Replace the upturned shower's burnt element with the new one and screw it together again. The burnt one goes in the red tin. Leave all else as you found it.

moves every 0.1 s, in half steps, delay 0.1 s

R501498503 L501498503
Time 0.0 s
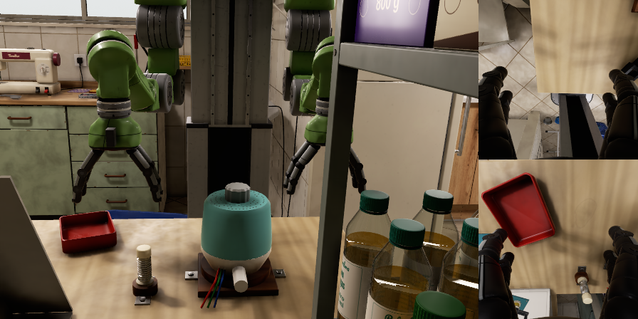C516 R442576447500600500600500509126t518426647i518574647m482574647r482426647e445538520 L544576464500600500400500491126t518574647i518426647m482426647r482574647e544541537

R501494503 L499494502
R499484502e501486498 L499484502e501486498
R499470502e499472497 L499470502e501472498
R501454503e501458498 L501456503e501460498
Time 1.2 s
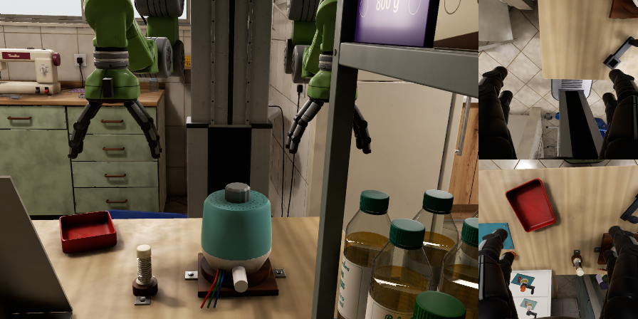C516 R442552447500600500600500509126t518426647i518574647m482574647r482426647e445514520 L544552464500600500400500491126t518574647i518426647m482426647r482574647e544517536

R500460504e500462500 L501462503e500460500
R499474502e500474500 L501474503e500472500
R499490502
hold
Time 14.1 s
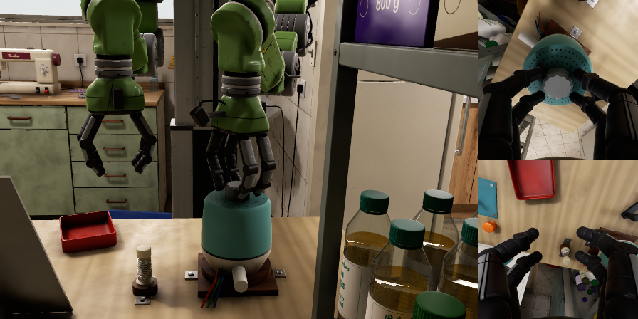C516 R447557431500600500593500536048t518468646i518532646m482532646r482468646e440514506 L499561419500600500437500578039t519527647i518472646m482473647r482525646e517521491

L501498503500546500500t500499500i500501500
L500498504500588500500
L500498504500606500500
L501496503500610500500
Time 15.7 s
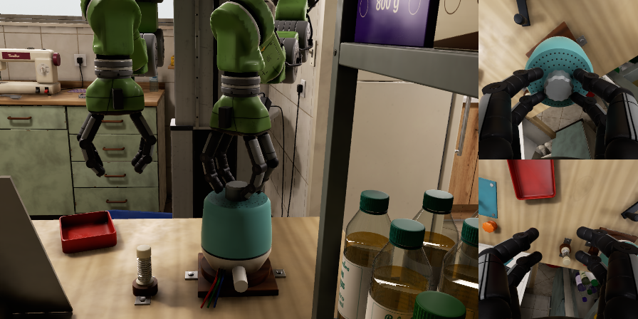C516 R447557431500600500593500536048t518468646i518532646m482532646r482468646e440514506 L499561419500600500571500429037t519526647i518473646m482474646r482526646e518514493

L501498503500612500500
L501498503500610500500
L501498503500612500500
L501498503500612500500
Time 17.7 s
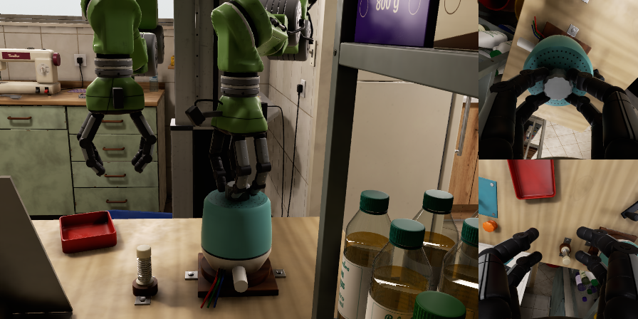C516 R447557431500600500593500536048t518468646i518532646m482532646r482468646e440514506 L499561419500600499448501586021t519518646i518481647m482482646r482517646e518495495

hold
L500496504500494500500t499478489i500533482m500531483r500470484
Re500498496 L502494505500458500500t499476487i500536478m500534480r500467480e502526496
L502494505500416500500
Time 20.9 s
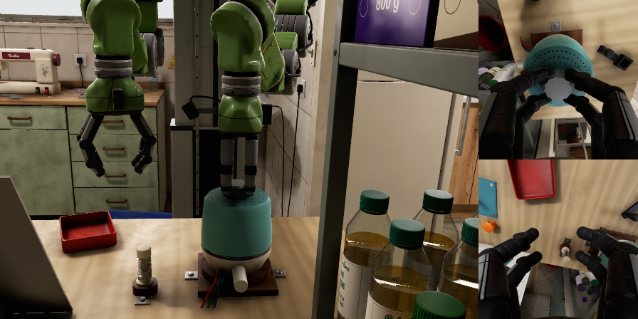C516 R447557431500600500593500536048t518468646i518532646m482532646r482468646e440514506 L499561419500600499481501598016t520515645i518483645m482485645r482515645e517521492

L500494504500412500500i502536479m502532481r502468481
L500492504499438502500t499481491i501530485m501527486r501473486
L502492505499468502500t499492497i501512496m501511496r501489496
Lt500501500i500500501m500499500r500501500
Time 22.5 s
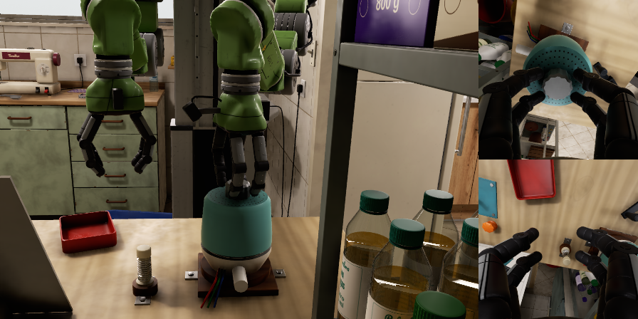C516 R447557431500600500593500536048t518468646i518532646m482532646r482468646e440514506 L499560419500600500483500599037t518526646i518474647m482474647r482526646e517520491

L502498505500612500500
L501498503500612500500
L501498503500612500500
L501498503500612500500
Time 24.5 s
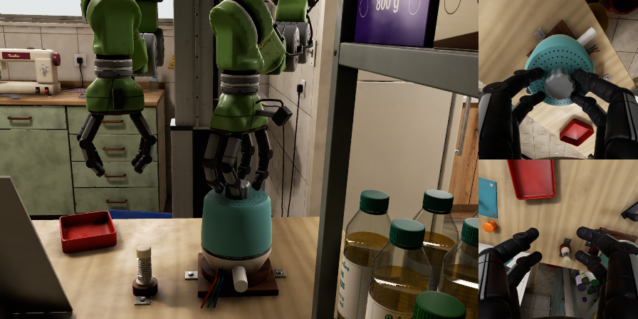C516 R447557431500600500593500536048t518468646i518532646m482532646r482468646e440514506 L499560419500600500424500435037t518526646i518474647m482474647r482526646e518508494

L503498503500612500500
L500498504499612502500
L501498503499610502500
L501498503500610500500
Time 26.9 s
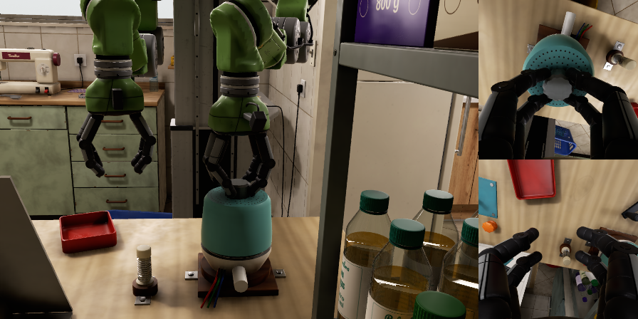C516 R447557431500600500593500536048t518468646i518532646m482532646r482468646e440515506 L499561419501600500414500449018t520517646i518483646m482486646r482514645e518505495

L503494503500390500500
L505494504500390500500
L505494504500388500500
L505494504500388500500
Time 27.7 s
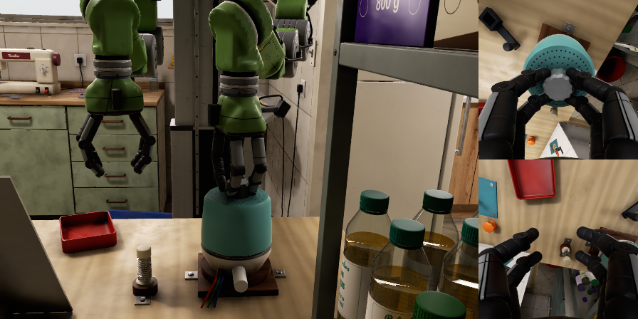C516 R447557431500600500593500536048t518468646i518532646m482532646r482468646e440515506 L498561419500600501559500419018t520517646i518483646m482486646r482514645e518512493

L505492509500388500500
L505492509500388500500
L505492509500388500500i501536480m501533481r501468482
L505492509502388501500i501536480m501533481r501468482
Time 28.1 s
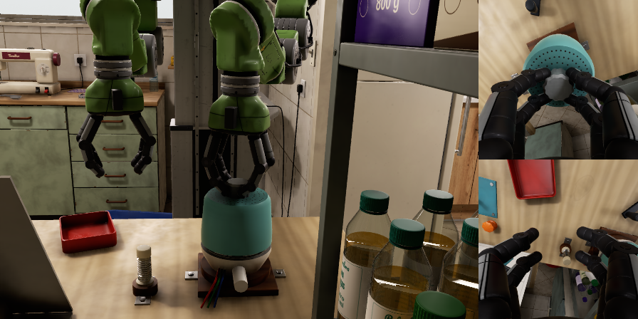C516 R447557431500600500593500536048t518468646i518532646m482532646r482468646e440515506 L499560419500600500599500489018t520517646i518483646m482486646r482514645e518515493

L502492510502390501500i501536480m501533481r501469482
L502492510500388500500i501536480m501533481r501469482
L502492510500388500500i501536480m501533481r501469482
L502492510502388501500t498475487i501536480m501533481r501469482
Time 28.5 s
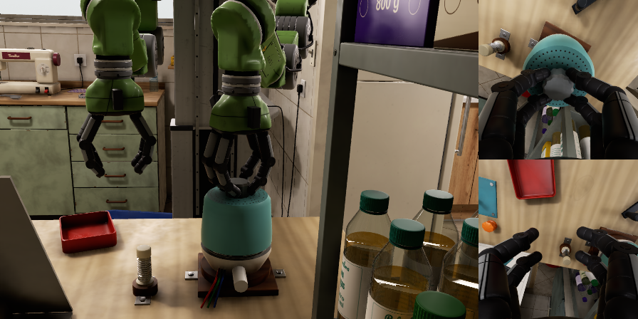C516 R447557431500600500593500536048t518468646i518532646m482532646r482468646e440515507 L499560419500600499575501567018t520516646i518482646m482485646r482513645e518518492

L500492509502390501500i502536480m502533481r502470482
L500492509502388501500i502536480m502533481r502470482
L500492509500388500500i502536480m502533481r502470482
L499490506500390500500i502536480m502533481r502470482
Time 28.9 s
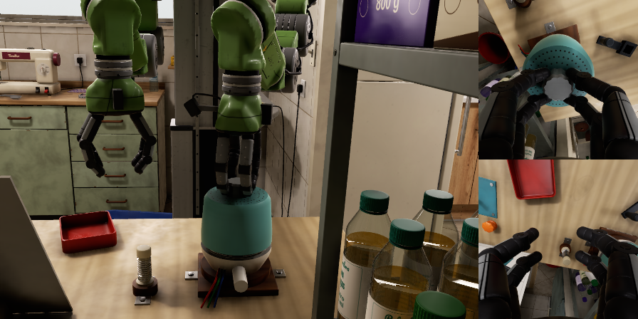C516 R447557431500600500593500536048t518468646i518532646m482532646r482468646e440515506 L499560419500600499501501600018t519516646i518482646m482485646r482513645e518520492

L499490506500394500500i502536480m502533481r502470482
L499490506499424502500i502536480m502533481r502470482
L502494505499462502500i502536480m502533481r502470482
L503498503502488501500i502536480m502533481r502469482
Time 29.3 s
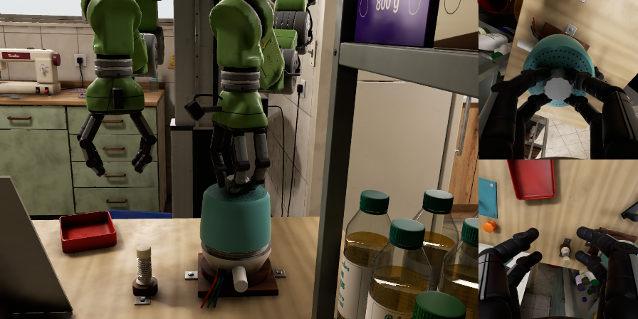C516 R447556432500600500593500536048t518468646i518532646m482532646r482468646e440515506 L499559420500600499449501586018t519516646i518482646m482486646r482514645e517520492

Li502536480m502533481r502469482
L502498501500500500500i502536480m502533481r502469482
Li502536480m502533481r502469482
Li502536480m502533481r502469482
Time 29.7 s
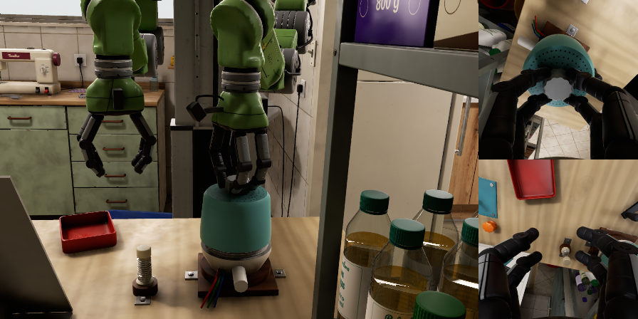C516 R447557431500600500593500536048t518468646i518532646m482532646r482468646e440515506 L499559419500600500446500584018t519516646i518482646m482486646r482514645e517520491

Li502536480m502533481r502470482
L500494504i502536480m502533481r502470482
L501486503i502536480m502533481r502470482
L501478503i502536480m502533482r502469483
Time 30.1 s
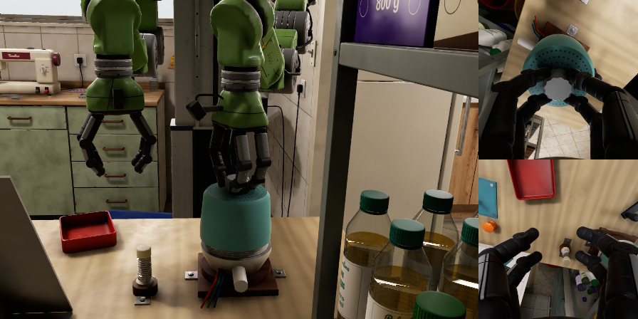C516 R447557432500600500593500536048t518468646i518532646m482532646r482468646e440515506 L499558420500600499447500584018t519516646i518482646m482486646r482514645e517520491

L503458503i502536480m502533482r502469483
L503436503i502536480m502533481r502469482
L507424503i502536480m502533481r502470482
L519426506i502536480m502533482r502470482
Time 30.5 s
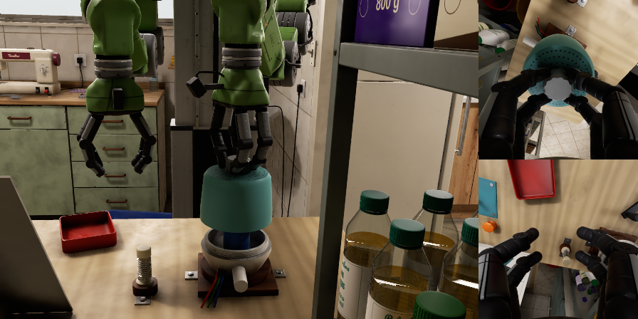C516 R447557431500600500593500536048t518468646i518532646m482532646r482468646e440515506 L499547419500600499447501585018t519516646i518482646m482486646r482514645e517512490

L546446514i502536480m502532482r502470482
R504498502 L574468520i502536480m503532481r503470482
R518498499 L595486523i503536480m503532482r503470483
R536496494 L604494523i503536480m503533482r503470483
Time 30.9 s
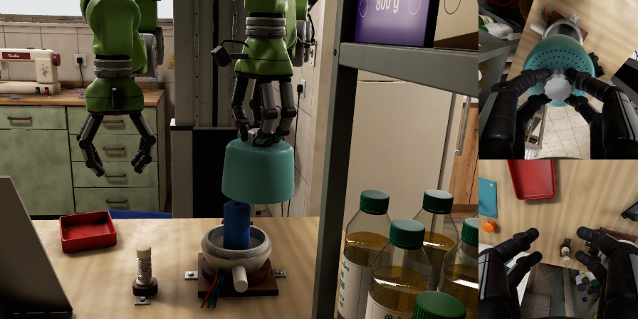C516 R447557431500600500593500536048t518468646i518532646m482532646r482468646e440515506 L510539422500600499447501585018t519516646i518482646m482486646r482514645e522506493

R563494487 L606498524i503536480m503533481r503470482
R584492479500502500500 L606498524i503536480m503533481r503470482
R594492477 L604498523i503536480m503532482r503470483
R598492478498502499500 L602498522i503536480m503532482r503470483
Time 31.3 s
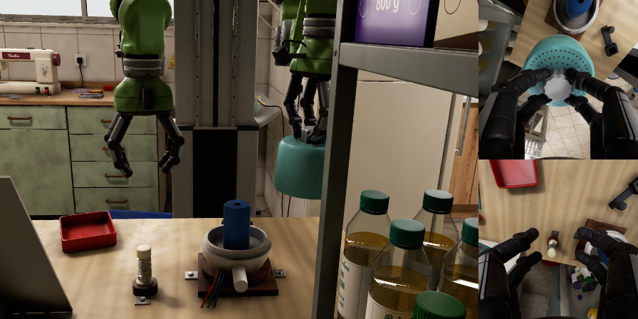C516 R465556427499600500594500535048t518468646i518532646m482532646r482468646e447513500 L535539428499600499447500585018t519516646i518482646m482486646r482514645e535505501

R598492478 L579498518i503536480m503532482r503470483
R598492476 L555498514i503536480m503532482r503470483
R596492477 L527496508i503536480m503532482r503470483
R593492478499502497500 Li503536480m503532482r503470483
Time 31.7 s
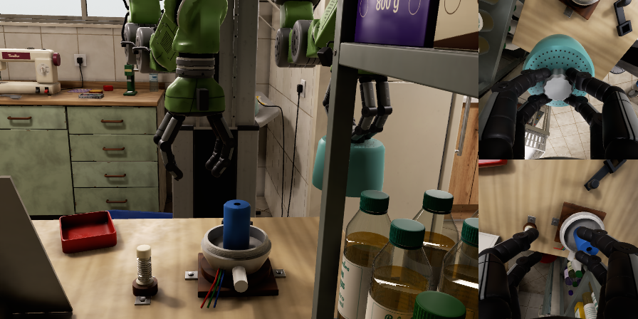C516 R486554422499600500594501534048t518468646i518532646m482532646r482468646e458510492 L548539431499600499447500585018t519516646i518482646m482486646r482514645e540505503

R576492482 Li503536480m503532482r503470483
R554494487 L497498503i503536480m503532482r503470483
R528496495 Li503536480m503532482r503470483
Li503536480m503532482r503470482
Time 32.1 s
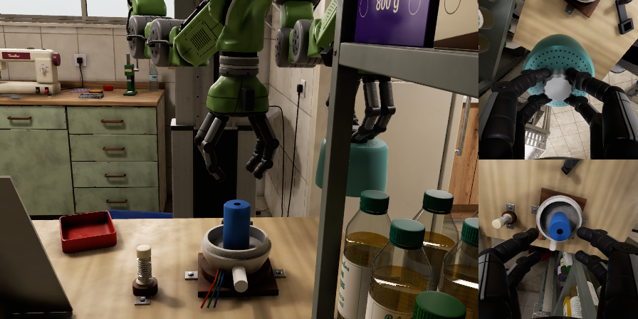C516 R499554419499600500594500534048t518468646i518532646m482532646r482468646e465507487 L549539431500600500447500585018t519516646i518482646m482486646r482514645e540505503

Li503536480m503532482r503470482
Lt497474486i503536480m503532482r503470482
Li503536480m503532482r503470482
Li503536480m503533482r503470483
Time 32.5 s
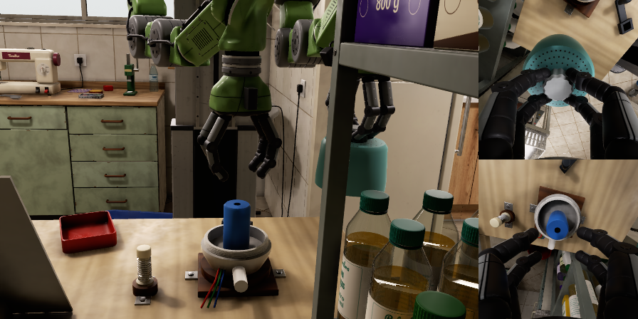C516 R499553419500600500594500534048t518468646i518532646m482532646r482468646e465507487 L548539431500600500447500585018t519516646i518482646m482486646r482513645e540505503

L497498501t498474486i503537479m503533481r503469482
R497498503 L496500500i503537479m503533481r503469482
R495498502 Li503537479m503533481r503469482
Li503537479m503533481r503469482
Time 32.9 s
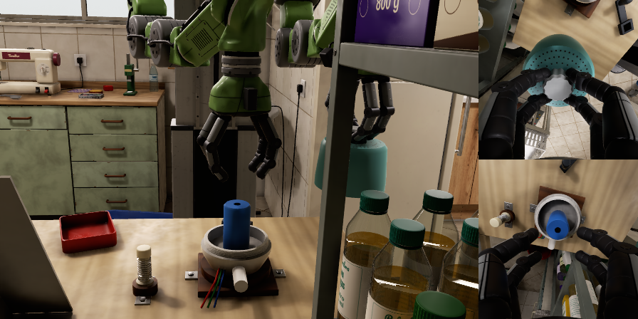C516 R499554419500600500594500534048t518468646i518532646m482532646r482468646e465507487 L548540431500600500447500585018t519516646i518482646m482486646r482513645e540505503

Li503537479m503533481r503469482
Li503537479m503533481r503469482
R498502504 Li503537479m504533481r503469482
R498514504 Li503537479m504533481r504469482
R500530504 Li504537479m504533481r504469482
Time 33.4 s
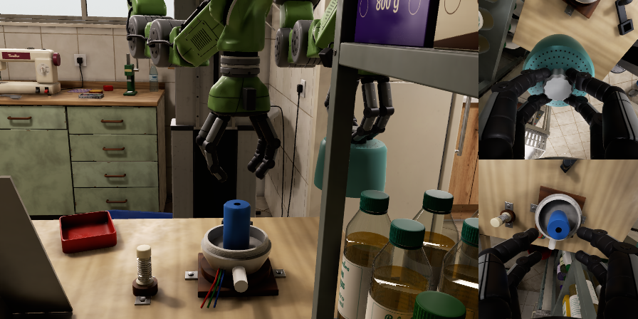C516 R499554419500600500594500534048t518468646i518532646m482532646r482468646e465508487 L548540431500600500447500585018t519516646i518482646m482486646r482513645e540505503

R498548504 Li504537479m504533481r504469482
R498558505 Li504537479m504533481r504469482
R498556505 Li504537479m504533481r504469482
R498544504 Li504537479m504533481r504469482
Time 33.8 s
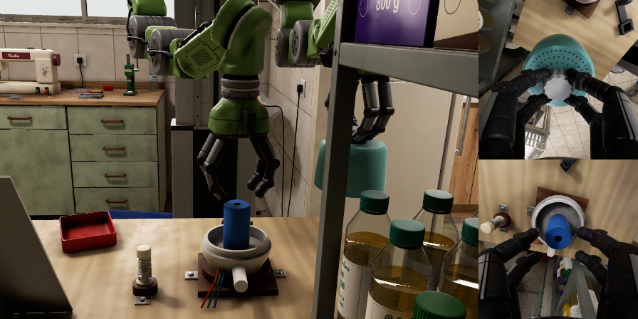C516 R499563419500600500594500534048t518468646i518532646m482532646r482468646e464512488 L548540431500600500447500585018t519516646i518482646m482486646r482513645e540505503

R498528504 Li504537479m504533481r504469482
R498516504 Li504537479m504533481r504469482
Li504537479m504533481r504469482
Li504537479m504533481r504469482
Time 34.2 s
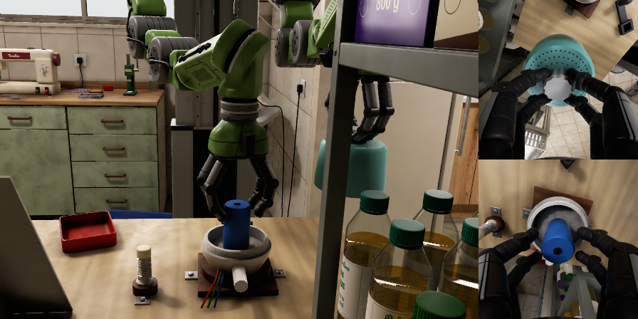C516 R499571420500600500594500534048t518468646i518532646m482532646r482468646e464516489 L548540431500600500447500585018t519516646i518482646m482486646r482513645e540505503

Li504537479m504533481r504469482
Rt500504500i500496500m500496500r500504500 Li504537479m504533481r504469482
Rt500510500i500490500m500490500r500510500 Li504537479m504533481r504469482
Rt500512500i500488500m500488500r500512500 Li504537479m504533481r504469482
Rt500512500i500488500m500488500r500512500 Li504537479m504533481r504469482
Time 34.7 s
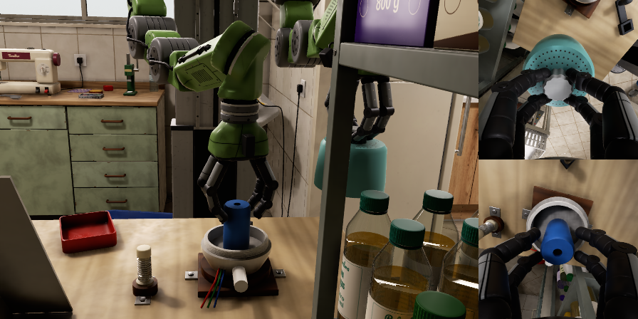C516 R499571420500600500594500534040t518472646i518528647m482528647r482472647e464516489 L548540431500600500447500585018t519516646i518482646m482486646r482513645e540505503

Rt500501499i500498499m500498499r500502499 Li504537479m504533481r504469482
Rt500508496i500486494m500484494r500515494 Li504537479m504533481r504469482
Rt500518491i500473487m500471486r500528486 Li504537479m504533481r504469482
Li504537479m504533481r504469482
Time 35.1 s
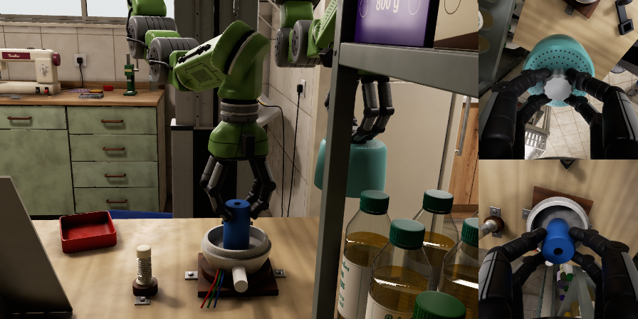C516 R499571420500600500594500534024t519480646i518520645m482522646r482478646e464516489 L548540431500600500447500585018t519516646i518482646m482486646r482513645e540505503

Ri500476489m500474488r500527488 Li504537479m504533481r504469482
Rt499516494i500477490m500474489r500526489 Li504537479m504533481r504469482
Li504537479m504533481r504469482
Li504537479m504533481r504469482
Li504537479m504533481r504469482
Li504537479m504533481r504469482
Li504537479m504533481r504469482
Li504537480m504533482r504469482
R498496504 Li504537480m504533482r504469482
Li504537479m504533481r504469482
Li504537479m504533481r504470482
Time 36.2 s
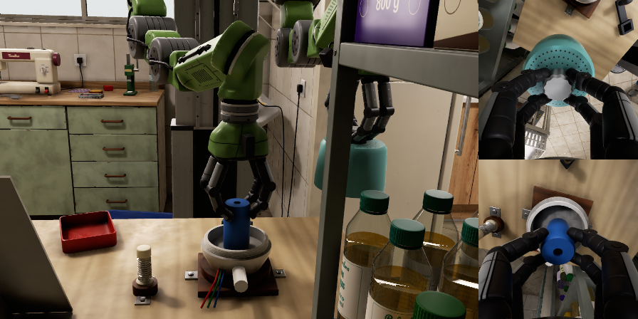C516 R499571420500600500594500534022t519481645i518519645m482520645r482479645e464516489 L548540431500600500447500585018t519516646i518482646m482485646r482513645e540505503

Li504537479m504533481r504470482
Li504537479m504533481r504469482
R499494502 Li504537479m504533481r504469482
R499486502 Li504537479m504533481r504469482
R498470504 Li504537479m504533481r504469482
R497454503 Li504537479m504533481r504469482
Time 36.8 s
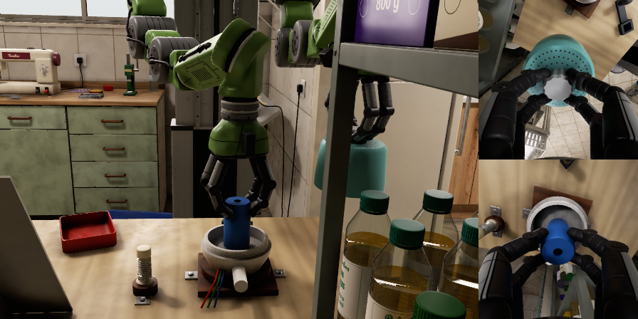C516 R499569420500600500594500534022t519481645i518519645m482520645r482479645e464515489 L548540431500600500447500585018t519516646i518482646m482486646r482513645e540505503

R497434503 Li504537479m504533481r504469482
R498422504 Li504537479m504533481r504469482
R498430504t499519492i501473487m501471486r501530486 Li504537479m504533481r504469482
R498448504t499522490i501469485m501467483r501534483 Li504537479m504533481r504470482
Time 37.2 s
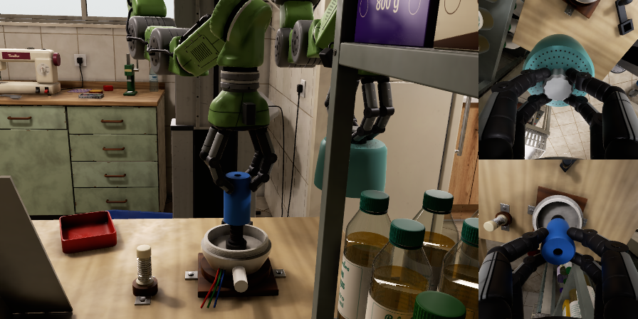C516 R499555420500600499594500534022t519481645i518519645m482520645r482479645e464508488 L548540431500600500447500585018t519516646i518482646m482485646r482513645e540505503

R499470502 Li504537479m505533481r504470482
Rt499515494i501477490m501474489r501526489 Li504537479m505533481r504469482
Ri501477490m501474489r501526489 Li504537479m505533481r505469482
Ri501477490m501474489r501526489 Li504537479m505533481r505469482
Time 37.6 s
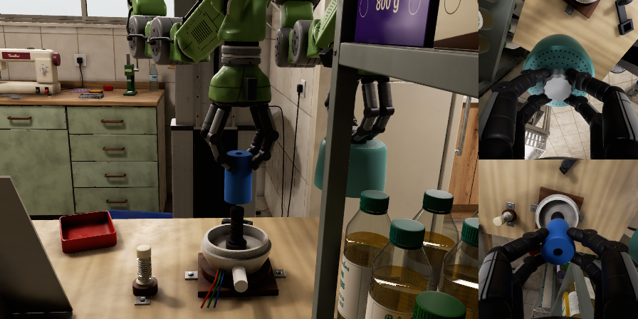C516 R499550420500600500594500534021t519481645i518519645m482520645r482480645e465506487 L548540431500600500447500585018t519516646i518482646m482486646r482513645e540505503

R496498505i501477490m501474489r501526489 Li505537479m505533481r505469482
R489498515 Li505537479m505533481r505469482
R480498530 Li505537479m505533481r505470482
R464498552 Li505537479m505533481r505470482
